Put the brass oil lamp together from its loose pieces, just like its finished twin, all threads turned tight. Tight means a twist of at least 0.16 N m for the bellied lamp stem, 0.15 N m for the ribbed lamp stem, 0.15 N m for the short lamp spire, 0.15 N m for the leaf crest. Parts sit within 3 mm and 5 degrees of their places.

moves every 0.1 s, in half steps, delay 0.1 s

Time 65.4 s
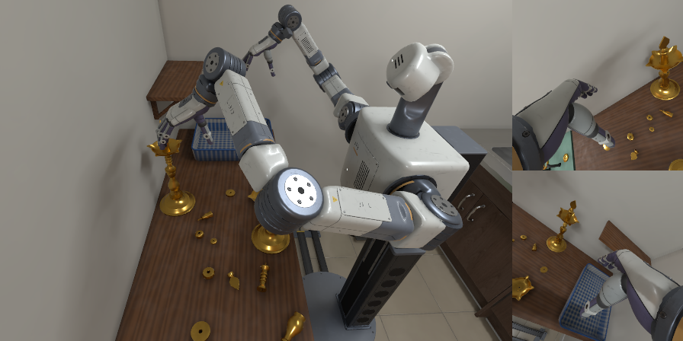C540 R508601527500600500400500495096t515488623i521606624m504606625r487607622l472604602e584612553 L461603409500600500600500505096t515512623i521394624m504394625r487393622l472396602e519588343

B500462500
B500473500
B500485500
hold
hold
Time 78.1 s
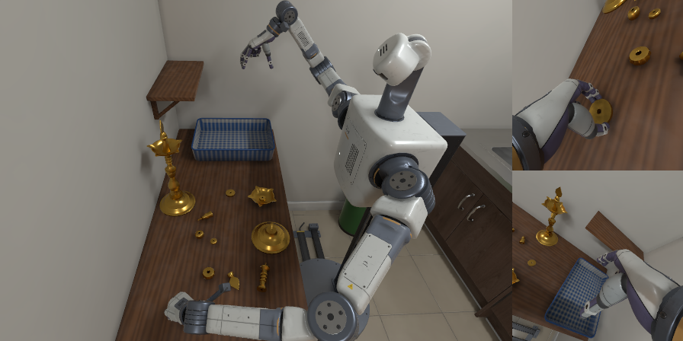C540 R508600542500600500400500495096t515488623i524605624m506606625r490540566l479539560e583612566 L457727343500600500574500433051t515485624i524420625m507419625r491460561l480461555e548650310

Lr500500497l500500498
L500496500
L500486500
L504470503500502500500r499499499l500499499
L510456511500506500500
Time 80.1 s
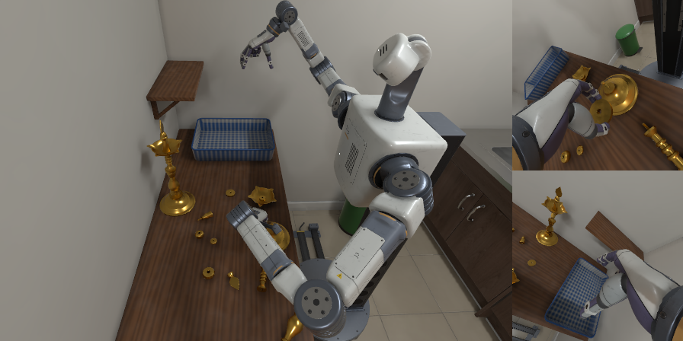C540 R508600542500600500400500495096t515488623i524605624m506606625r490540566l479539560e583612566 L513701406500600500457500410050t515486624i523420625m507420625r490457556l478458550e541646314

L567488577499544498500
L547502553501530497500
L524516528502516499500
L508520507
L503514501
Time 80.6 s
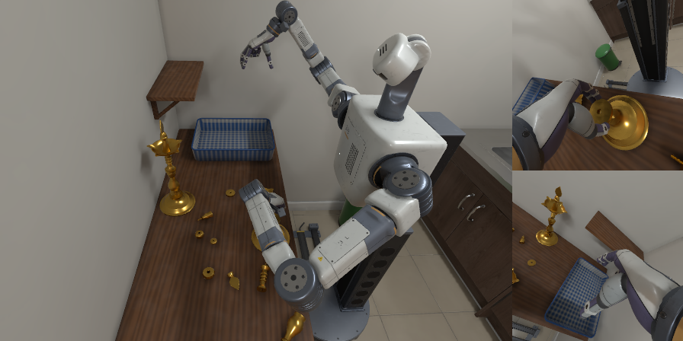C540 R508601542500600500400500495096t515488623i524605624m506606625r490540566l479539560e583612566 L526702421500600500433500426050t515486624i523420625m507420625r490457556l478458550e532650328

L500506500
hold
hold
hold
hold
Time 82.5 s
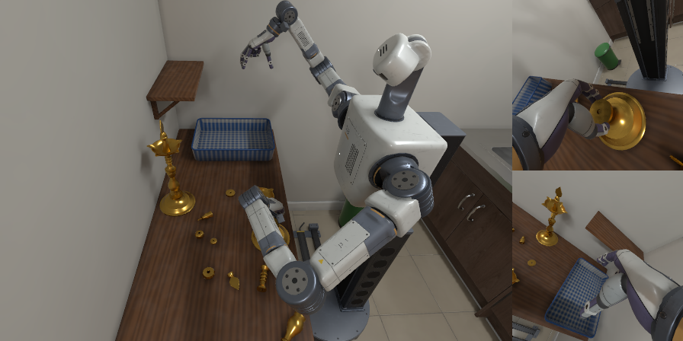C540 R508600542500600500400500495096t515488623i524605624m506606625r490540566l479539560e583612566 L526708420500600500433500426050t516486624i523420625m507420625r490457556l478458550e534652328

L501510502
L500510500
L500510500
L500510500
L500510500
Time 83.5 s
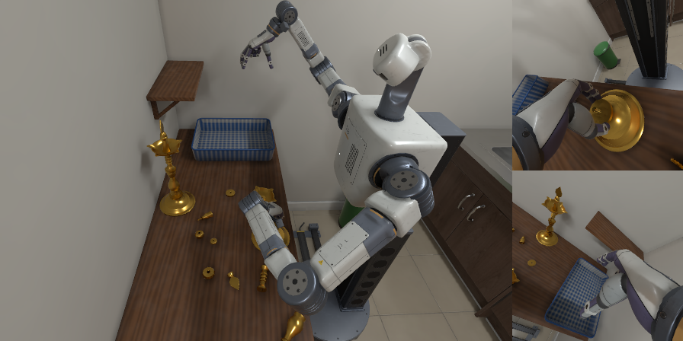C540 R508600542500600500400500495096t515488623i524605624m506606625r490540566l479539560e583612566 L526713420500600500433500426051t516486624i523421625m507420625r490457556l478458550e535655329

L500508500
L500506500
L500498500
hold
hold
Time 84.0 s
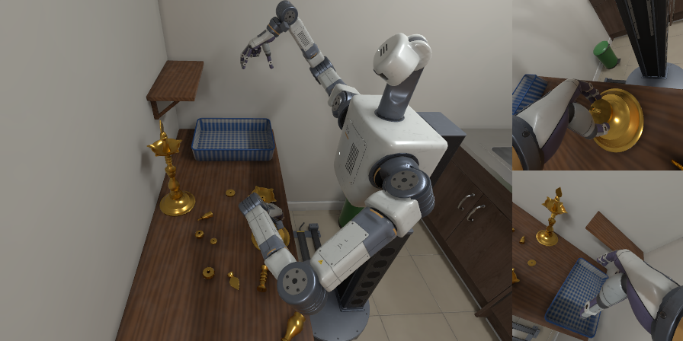C540 R508600542500600500400500495096t515488623i524605624m506606625r490540566l479539560e583612566 L526715420500600500433500426050t515486624i524421625m506420625r490457556l478458550e535655329

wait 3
L500500500t500488499i500506500m500506499
Lt500495500i500502500m500502500
Lt500501500i500499500m500499500
Lt500503500i500497500m500497500
Lt500505500i500495500m500495500
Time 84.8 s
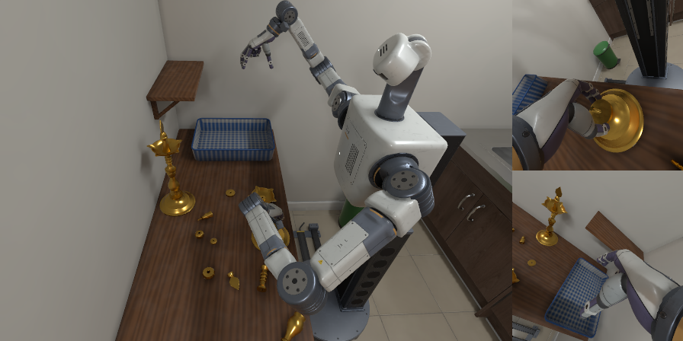C540 R508600542500600500400500495096t515488623i524605624m506606625r490540566l479539560e583612566 L526715420500600500433500426054t515488624i524419625m506418625r490457556l478458550e535655329

Lt500509500i500492500m500492500r500502503l500501501
Lt500507500i500494500m500495500r500502506l501502505
Lt500504500r500501505l500502504
Lr500500503l501501506
L500498500r500500502
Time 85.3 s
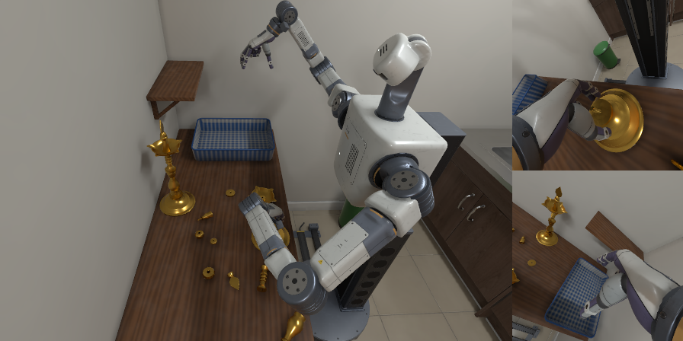C540 R508600542500600500400500495096t515488623i524605624m506606625r490540566l479539560e583612566 L526715420500600500433500426069t515496624i524412625m506412625r490459561l478461555e535655329

L500494500t500499500r500500502l501500504
L500478500r500500502l500500502
L500462500r500500502
L493448494500496500500r500500502l500500501
L486442484500490500500
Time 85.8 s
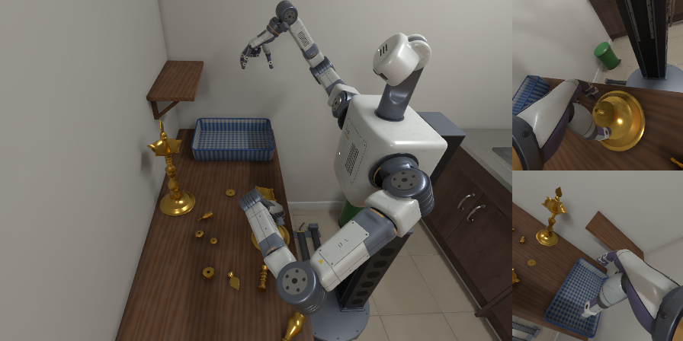C540 R508600542500600500400500495096t515488623i524605624m506606625r490540566l479539560e583612566 L525707420500600500434500425068t515495624i524412625m506412625r490459564l479461559e534652328

L465450463500474500500r500500502
L443462440500458500500
L425478425499444498500
L413490419500438500500e543474436
L404508423500434500500e535480453
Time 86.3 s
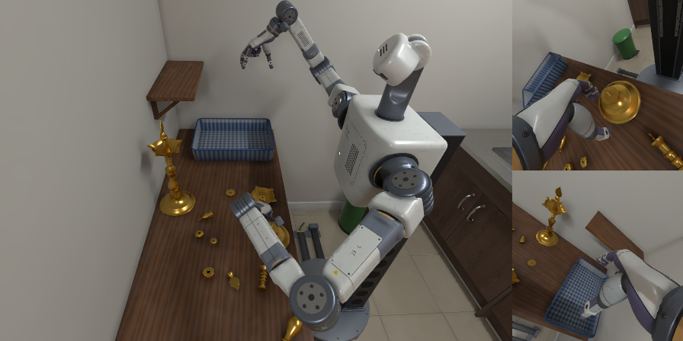C540 R508600542500600500400500495096t515488623i524605624m506606625r490540566l479539560e583612566 L510699405500600500467500406068t515495624i524412625m506412625r490459566l479461560e541645314

L400522432500434500500
L397532436500434500500
L396534438498436501500
L396536438498436501500
L397538440501436502500
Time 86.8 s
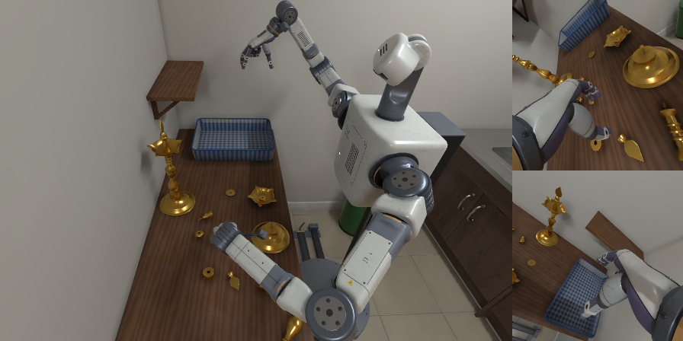C540 R508600542500600500400500495096t515488623i524605624m506606625r490540566l479539560e583612566 L483706387501600500526500403068t515495624i524412625m506412625r490459566l479461560e546645309

L415542451501448502500e494508510
L435544464499460503500
L462542480498476501500
L486540493498490501500
L497528499
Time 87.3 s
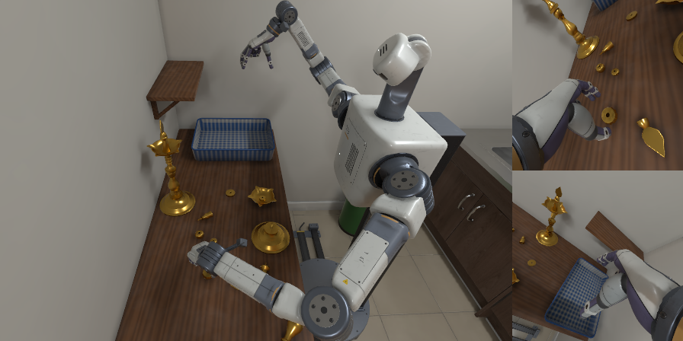C540 R508600542500600500400500495096t515488623i524605624m506606625r490540566l479539560e583612566 L468717379501600500555500416068t515495624i524412625m506412625r490459566l479461560e544648312

L500516500
hold
L501502502
hold
hold
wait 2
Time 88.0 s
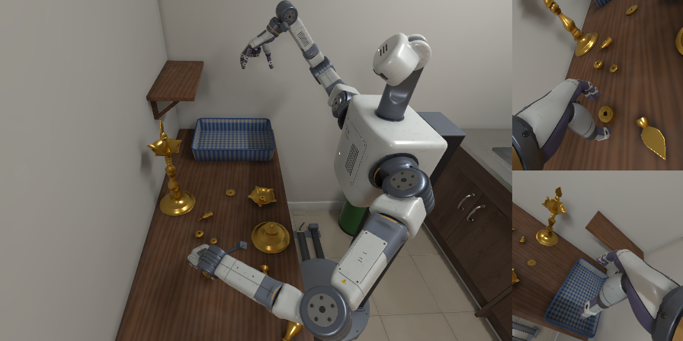C540 R508600542500600500400500495096t515488623i524605624m506606625r490540566l479539560e583612566 L468719379500600500554500416068t515495624i524412625m506412625r490459566l479461560e544649313

hold
L500502500
L500506500
L500510500
L500512500
L500512500
L500512500
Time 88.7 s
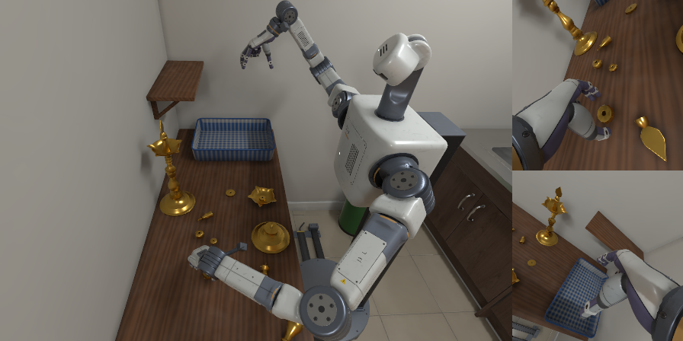C540 R508600542500600500400500495096t515488623i524605624m506606625r490540566l479539560e583612566 L468721379500600500554500416068t515495624i524412625m506412625r490459566l479461560e544650314

L500512500
L499512498
L499512498
L500512500
L500512500
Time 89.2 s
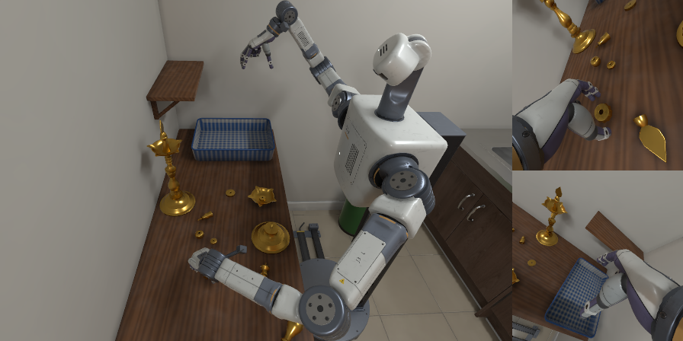C540 R508600542500600500400500495096t515488623i524605624m506606625r490540566l479539560e583612566 L468724379500600500554500416068t515495624i524412625m506412625r490459566l479461560e544652314

L500512500
L500512500
hold
L500504500
hold
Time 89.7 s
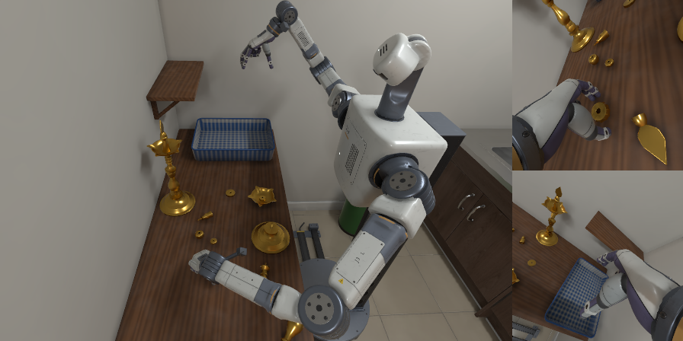C540 R508600542500600500400500495096t515488623i524605624m506606625r490540566l479539560e583612566 L468727379500600500554500416068t515495624i524412625m506412625r490459566l479461560e544653315

hold
Lt500497500i500504500m500504500
Lt500495500i500505500m500505500
Li500505500m500505500
Lt500496500i500505500m500505500
Lt500496500i500505500m500505500
Lt500496500i500505500m500505500
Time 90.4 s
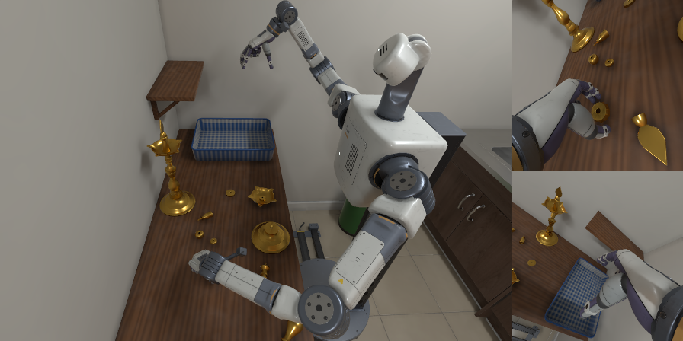C540 R508600542500600500400500495096t515488623i524605624m506606625r490540566l479539560e583612566 L468727379500600500554500416055t515489624i524419625m506419625r490459566l479461560e544653315

Lt500496500i500505500m500505500
Lt500496500i500505500m500505500
Lt500496500i500505500m500505500
Lt500496500i500505500m500505500
Lt500496500i500505500m500505500
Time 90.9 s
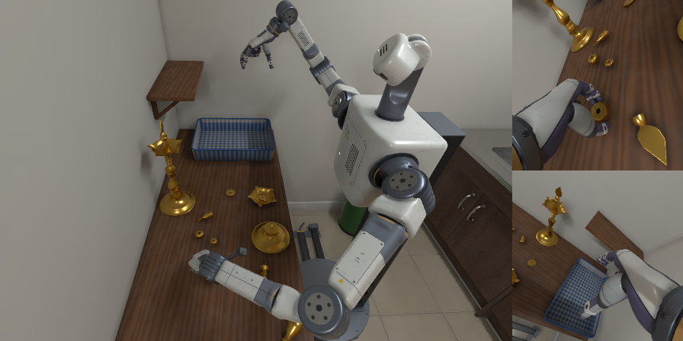C540 R508600542500600500400500495096t515488623i524605624m506606625r490540566l479539560e583612566 L468727379500600500554500416042t515483624i524426625m506426625r490459566l479461560e544653315

Lt500501500i500502500m501500500
Lt500495499m500501499r500500499
Lt501489498i499504499m500504498r500500497l500500497
Lt501484497i499506498m500507498
Lt501486498r500500497l501500497
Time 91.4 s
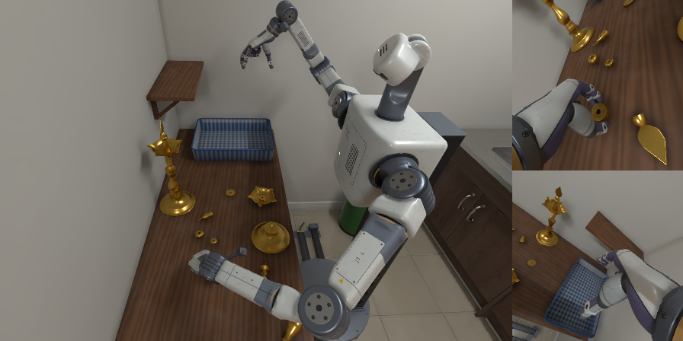C540 R508600542500600500400500495096t515488623i524605624m506606625r490540566l479539560e583612566 L468727379500600500554500416039t515482624i524428625m506427625r490459564l479461558e544653315

Lt501487498i499507499r499500497l501499498
Lt500490499i499505500m500506499l501499498
Lr500500497l500500498
Li499506499l500500498
L500494500r500499497l500500498
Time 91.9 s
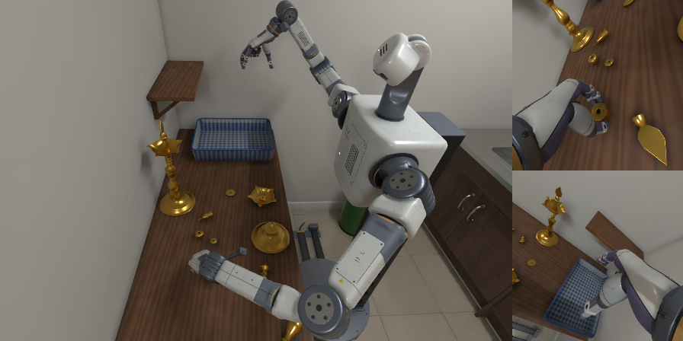C540 R508600542500600500400500495096t515488623i524605624m506606625r490540566l479539560e583612566 L468727379500600500554500416039t515482624i524428626m507428625r490459560l479460554e544653315

L500484500
L504466505500504500500t501489498r500499497l500499498
L513452509500508500500i499505499m500505499
L534446526500522500500r500499498
L558452543500538500500t500487498i499506499m500506498l500499499e502480486
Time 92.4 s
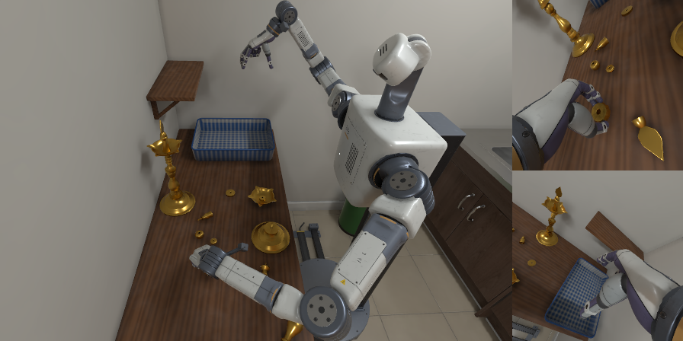C540 R508600542500600500400500495096t515488623i524605624m506606625r490540566l479539560e583612566 L472718381500600500548500412039t515482624i524428625m507428625r490458557l478459552e545650313

L580458562500552500500t501486498i499507499m500507498r499499499e498484492
L591462568500560500500t501485498e495490498
L598462571502564499500e490494507
L598464571501564497500r500499500e483496515
L598464573499566498500e475498523
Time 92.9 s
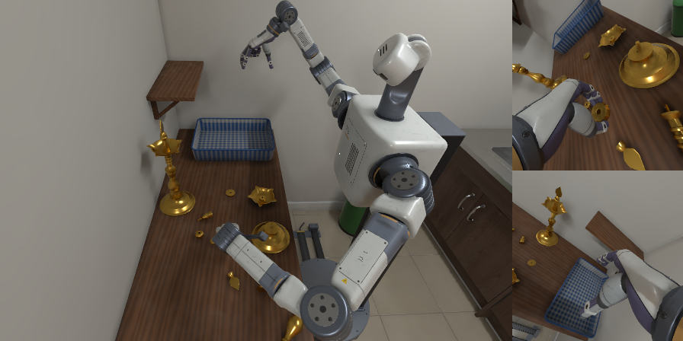C540 R508600542500600500400500495096t515488623i524605624m506606625r490540566l479539560e583612566 L495708398500600500497500400038t515481625i524428626m507428625r490457556l478458551e543647313

L598466571500564500500e471500531
L598464573502566499500e465500539
L598464571499564498500e460500547
L585474564499556498500e462502551
L571484553499546498500
